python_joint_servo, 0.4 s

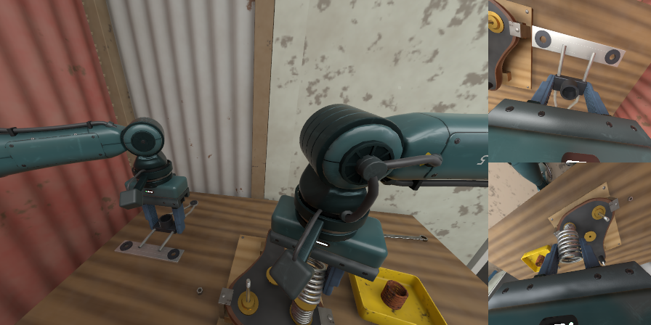R joints 116 25 -84 123 -67 93 -64, 298 -48 216, 11 -3 -99, 28 96 0, 38. L joints 124 59 -108 118 110 -92 57, 384 245 182, 1 0 -100, -1 100 0, 56. Torso joints 325. Base. Camera 121 17 468, 90 17 -40, 18 -98 0
right.servo_j([2.032, 0.432, -1.471, 2.148, -1.163, 1.628, -1.122])
right.gripper.move(0.038)
left.servo_j([2.158, 1.028, -1.888, 2.054, 1.914, -1.599, 0.990])
left.gripper.move(0.056)
torso.move(0.325)
base.move(0.000, 0.000, 0.000)

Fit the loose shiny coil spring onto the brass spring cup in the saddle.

right.servo_j([2.065, 0.234, -1.494, 2.177, -1.473, 1.560, -1.285])
right.gripper.move(0.000)
left.servo_j([2.160, 1.027, -1.886, 2.053, 1.917, -1.601, 0.990])
left.gripper.move(0.046)
